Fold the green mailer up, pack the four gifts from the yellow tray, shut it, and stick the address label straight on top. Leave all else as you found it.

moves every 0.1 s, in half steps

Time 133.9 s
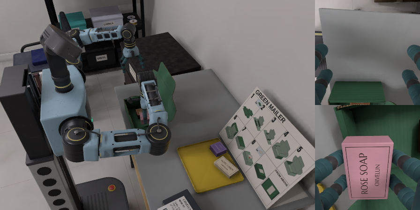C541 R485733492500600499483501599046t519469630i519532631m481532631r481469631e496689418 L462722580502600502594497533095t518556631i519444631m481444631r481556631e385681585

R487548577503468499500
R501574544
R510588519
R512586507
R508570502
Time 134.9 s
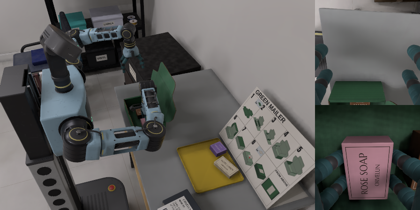C541 R485755503501600500469500595046t519469630i519532631m481532631r481469631e492699427 L462722580502600502594497533095t518556631i519444631m481444631r481556631e385681585

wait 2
R499500497t500506499i500490498m500490498r500510498
Rt500501500i500501500m500501500r500501500
Rt500498500i500502500m500502500r500498500
Rt500496500i500504500m500504500r500496500
Rt500493500i500505500m500505500r500493500
Ri500505500m500505500
Ri500503500m500503500
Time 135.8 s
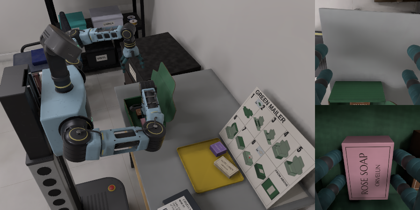C541 R485755503501600500469500595060t519462631i519538631m481538631r481463631e492699427 L462722580502600502594497533095t518556631i519444631m481444631r481556631e385681585

hold
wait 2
R496480498
R493446496
R491414488500502500500t500496500i500505500m500504500r500495500e510460494
R491398475501506498500e515450485
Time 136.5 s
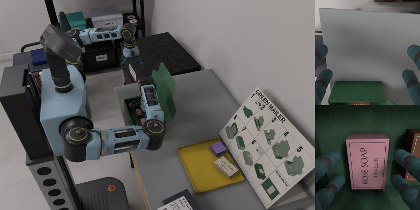C541 R485747503501600500470500595062t519461631i519539631m481539631r481461631e493695426 L462722580502600502594497533095t518556631i519444631m481444631r481556631e385681585

R498410446499518497500r500496500
R512442408497534496500
R523472378496548495500
R531490360497554494500
R534498355495556493500
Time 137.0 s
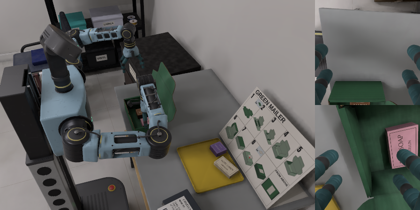C541 R487735484504600500495501600069t519457631i519543631m481542631r481457631e497691409 L462722580502600502594497533095t518556631i519444631m481444631r481556631e385681585

R537500358495556493500
R549500369495556493500
R565502385497552494500
R589502405496546495500
R612502425496540495500e485486444
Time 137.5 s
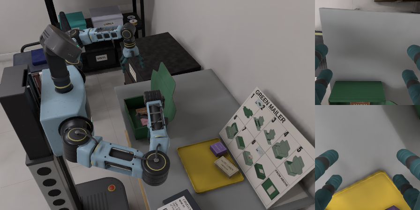C541 R500735457508600495534501594069t519457631i519543631m481542631r481457631e494691384 L462722580502600502594497533095t518556631i519444631m481444631r481556631e385681585

R629502441496538495500
R637502450497536494500
R640500456498534495500
R642500457499532493500
R642500457498532492500
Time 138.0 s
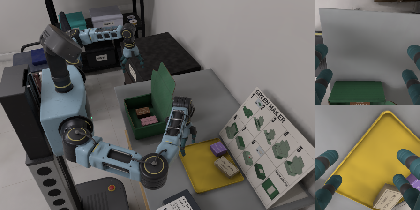C541 R529736446508599491558502582069t519457631i519543631m481542631r481457631e494689381 L462722580502600502594497533095t518556631i519444631m481444631r481556631e385681585

R643502455498532492500
R645502456498532492500
R644502458498532492500
R631514460498530492500
R607536467498524492500
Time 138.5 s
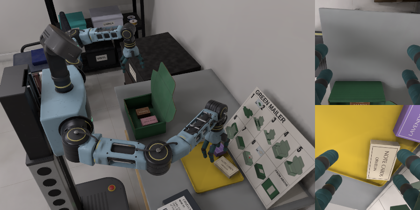C541 R561737437508599488576502565069t519457631i519543631m481542631r481457631e497687395 L462722580502600502594497533095t518556631i519444631m481444631r481556631e385681585

R573542476499518493500
R538530484
hold
hold
R499500497
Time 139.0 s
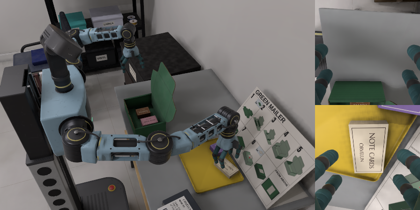C541 R570742434510599487581500559069t519457631i519543631m481542631r481457631e498688404 L462722580502600502594497533095t518556631i519444631m481444631r481556631e385681585

hold
hold
R494516506498500499500t500503500i500495500m500495500r500504500
R489532512t500507500i500489500m500489500r500511500
R489546512t500504500i500495500m500495500r500505500
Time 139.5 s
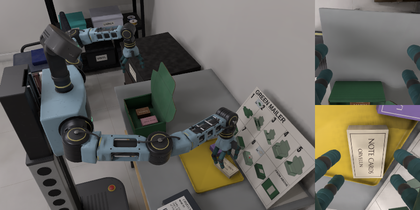C541 R570746436511598486581500559059t519462631i519537631m481537631r481462631e498689404 L462722580502600502594497533095t518556631i519444631m481444631r481556631e385681585

R492548507t500505500i500495500m500495500r500505500
R496546500t500505500i500495500m500496500r500505500
R496538498
R497522496t500501500i500499500m500499500r500501500
Rt500505500i500491499m500492499r500507499
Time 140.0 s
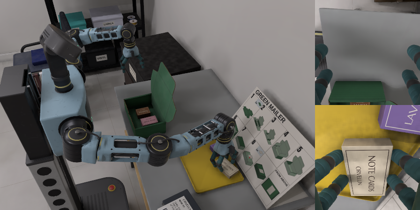C541 R569754436511598486581500559053t519465631i519535631m481534631r481466631e497693406 L462722580502600502594497533095t518556631i519444631m481444631r481556631e385681585

R499508497t500510499i500483497m500483497r500516497
Rt500513498i500478496m500478496r500521496
Ri500480496
hold
hold
R497484496500500500500
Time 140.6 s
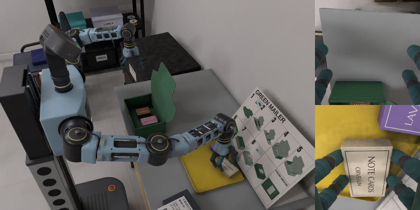C541 R569754436511598485581500559050t519466631i519533631m481533631r481467631e497693406 L462722580502600502594497533095t518556631i519444631m481444631r481556631e385681585

R496462498e503478490
R496442498
R496436498
R495454497
R496476498
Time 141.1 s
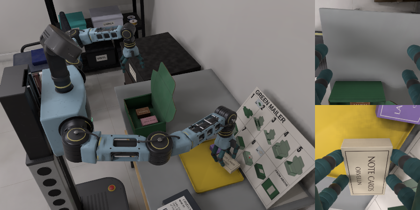C541 R569744436511598485581500559050t519466631i519533631m481532631r481467631e498689404 L462722580502600502594497533095t518556631i519444631m481444631r481556631e385681585

hold
hold
hold
R476472503500496500500
R449448511500490500500
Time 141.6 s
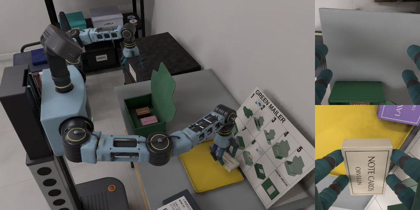C541 R567741437511598486580500560050t519466631i519533631m481532631r481467631e498688403 L462722580502600502594497533095t518556631i519444631m481444631r481556631e385681585

R410446519500484500500
R378462527500478500500e488496414
R356478530499474502500
R350484532501474503500
R347486533500474504500
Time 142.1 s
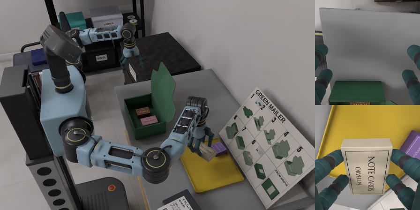C541 R544734443515598487570498572050t519466631i519533631m481532631r481467631e495687385 L462722580502600502594497533095t518556631i519444631m481444631r481556631e385681585

R349486534500474504500
R349486534500472504500
R350484536500472504500e500494500
R353484540500472504500e506476515
R360486547498470504500e512468532
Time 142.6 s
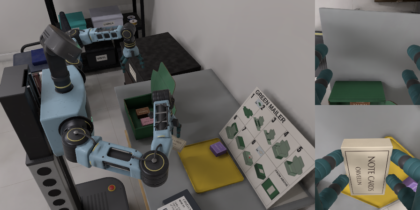C541 R508730453517598491551499586050t519466631i519533631m481532631r481467631e494687381 L462722580502600502594497533095t518556631i519444631m481444631r481556631e385681585

R375490561498468504500e518464558
R392492580498462504500e519470581
R413494605501458503500e516476612
R430498624501454503500
R441500636501450503500
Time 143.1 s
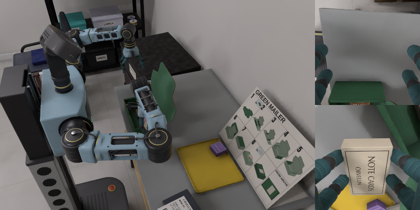C541 R488729474518598495523501597050t519466631i519533631m481532631r481467631e498681400 L462722580502600502594497533095t518556631i519444631m481444631r481556631e385681585

R445498641501448503500
R447498642502448501500
R446500644503448499500
R447500642503448499500t500511498i500482496m500493498r500507498
R450506637503452499500t500508499i500487498m500505501r500495501
